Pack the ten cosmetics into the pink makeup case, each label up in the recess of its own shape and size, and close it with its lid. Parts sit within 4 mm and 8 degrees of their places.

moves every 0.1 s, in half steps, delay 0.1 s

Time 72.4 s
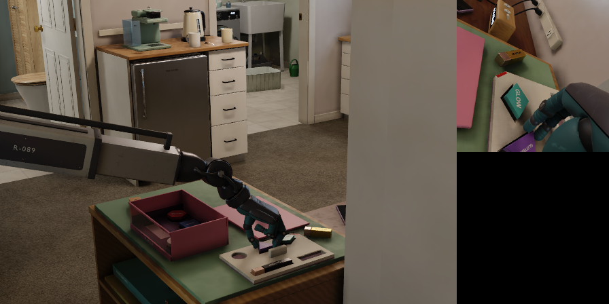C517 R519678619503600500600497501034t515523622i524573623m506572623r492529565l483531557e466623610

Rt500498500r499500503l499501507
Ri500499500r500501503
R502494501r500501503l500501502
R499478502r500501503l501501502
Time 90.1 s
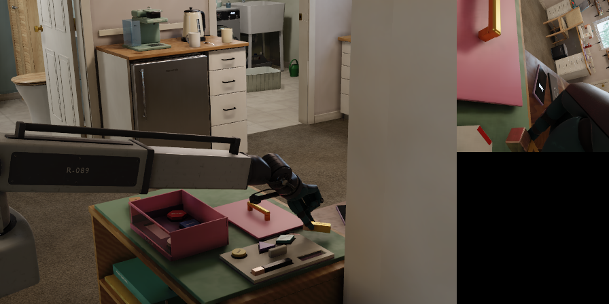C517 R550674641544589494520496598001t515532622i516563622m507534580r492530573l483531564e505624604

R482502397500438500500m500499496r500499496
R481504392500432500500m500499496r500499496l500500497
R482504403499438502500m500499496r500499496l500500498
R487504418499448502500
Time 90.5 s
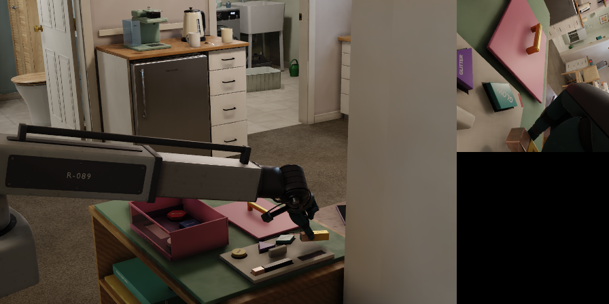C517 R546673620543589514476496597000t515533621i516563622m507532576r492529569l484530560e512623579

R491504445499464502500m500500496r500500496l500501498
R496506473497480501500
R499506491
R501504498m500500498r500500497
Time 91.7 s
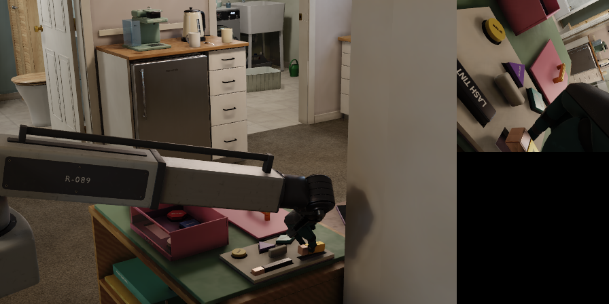C517 R543674607531592524447496585000t515533621i516563622m507532570r492528564l483531557e522623568

R503516503504500495500t500499500i500501500r500500501
R499514502505500491500r499500500
R496514500506500490500t500499500i500501500r500500499
R496510500505500491500t500499500i500501500r500500499
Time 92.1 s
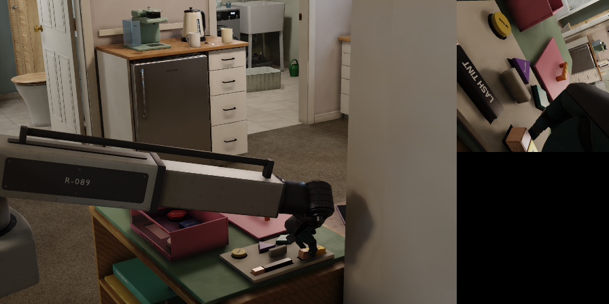C517 R544677607534590526447496585002t515531622i516564622m507532570r492528565l483531557e521626567

R499504504501500496500t500498500i500502500
hold
Rt500497500i500502500m500500503r500500503l500500502
Rt500496500i500503500m500501507r500499505l500500506
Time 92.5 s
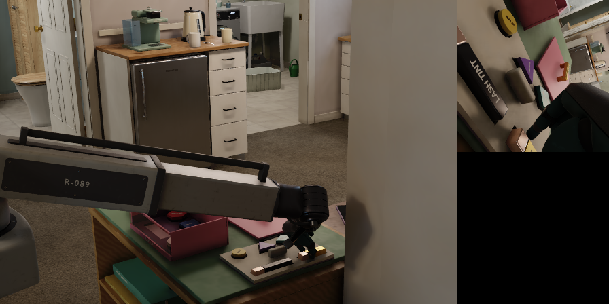C517 R543678607537589528447496584004t515529622i516566622m507532570r492528564l483531557e519627566

Ri499502500r499501508l500499507
Rm499503511l500501508
R499494502i499501500m499502507r499501504l500501504
R499480502m500502506r500501503l500501503
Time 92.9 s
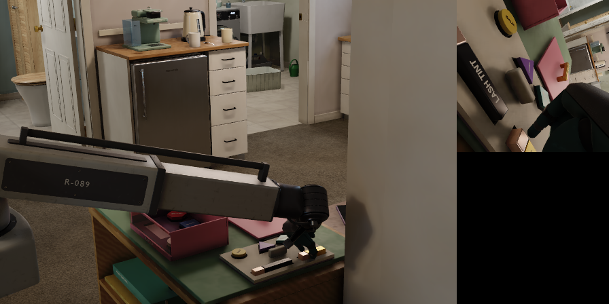C517 R543678607537589528447496584010t515526622i515569622m507533577r492529572l482530564e519627566

R496452505500498500500i500501501m500501503r500501503l500501502
R489428511500496500500t500495501i500505501m500501503l500501502
R469420525500490500500t500492500i500508500m500501503r500501502l500501502
R446432539499482502500t500492500m500501503r500501502l500501504
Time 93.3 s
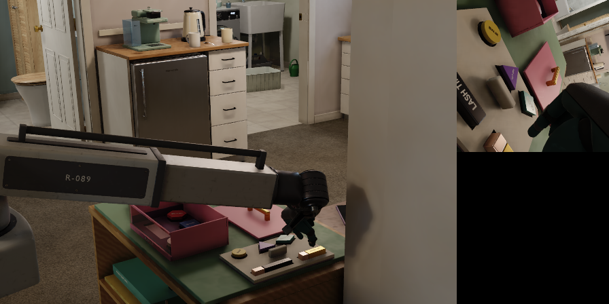C517 R542667608537588528445496584013t515525622i515571623m506535584r492530576l482532567e518618567

R423458556499474502500i500505500
R408484567497468501500l500500502
R404498570497466501500l500500501
R402502572499466502500
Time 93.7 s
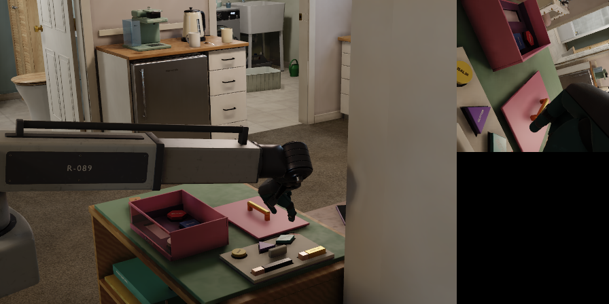C517 R526657619531589533431497573024t515517622i515578623m506536587r492531578l482532570e509609576

R401504573499466502500
R402504572499466502500
R402504572499466502500
R401504573499466502500
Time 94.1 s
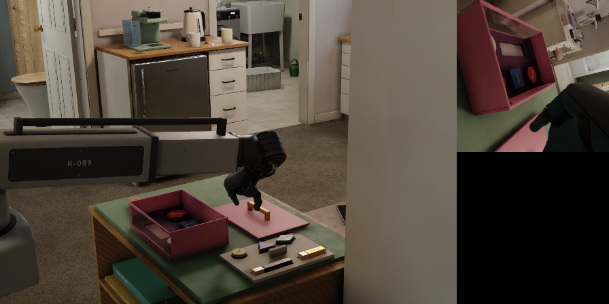C517 R505656634522589539415497553025t515517622i515578623m506536587r492531578l482532570e498608592

R404504572497468501500
R402504572497468501500
R401504573499466502500
R401504573499466502500
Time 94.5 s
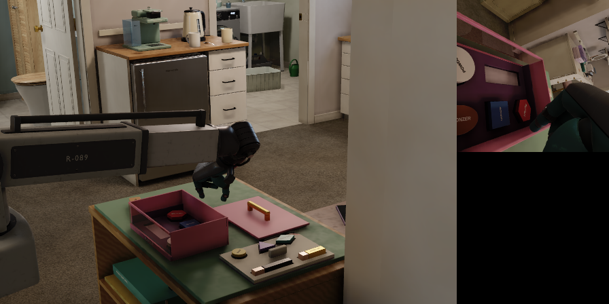C517 R483656650511590542405498531025t515517622i515578623m506536587r492531578l482532570e485608609

R404504572497466501500
R401504573497466501500
R403504574499466502500
R404504572499468502500
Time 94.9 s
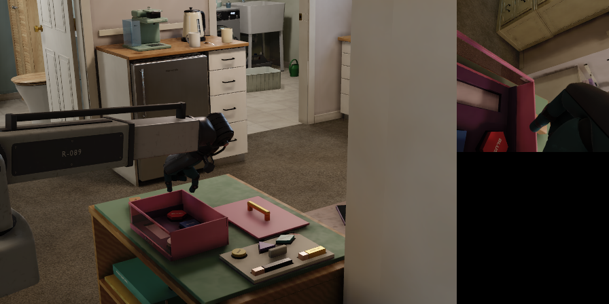C517 R460656665500591542400498506025t515517622i515578623m506536587r492531578l482532570e472608629

R401510573497468501500
R404520572498468499500
R415542566500470500500
R432560553500476500500
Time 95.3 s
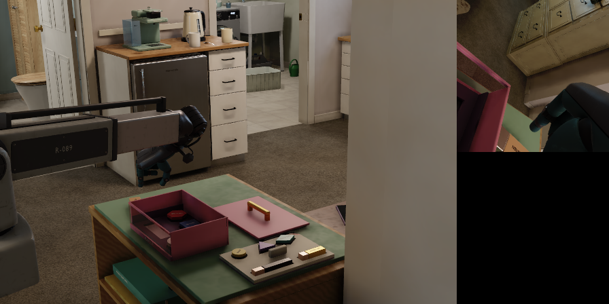C517 R439658680491592539402498481025t515517622i515578623m506536587r492531578l482532570e457609649

R454554536499486502500
R478534519499492502500
R493518508
hold
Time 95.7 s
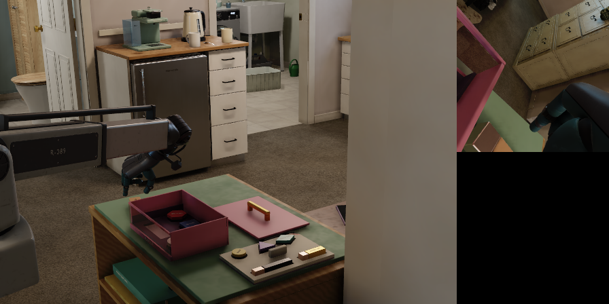C517 R428667688485592537405497469025t515517622i515578623m506536587r492531578l482532570e449618661

hold
hold
hold
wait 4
R500520511
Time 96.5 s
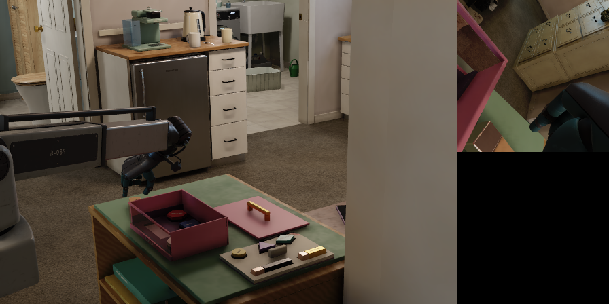C517 R428668688485592537405497469025t515517622i515578623m506536587r492531578l482532570e449618661

R501536520t500501500i500505499
R501544520500502500500t500502500i500502499
R501542515t500504500i500499500
R500534511t500507500i500494500
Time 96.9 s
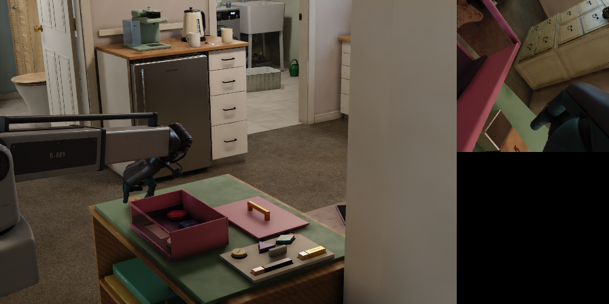C517 R428675691485592537405497469025t515518622i515580623m506536587r492531578l482532570e450623663

R501524509t500509500i500491500
R500514504t500503500i500491500
Rt500502500i500493500
Rt500499500i500497500
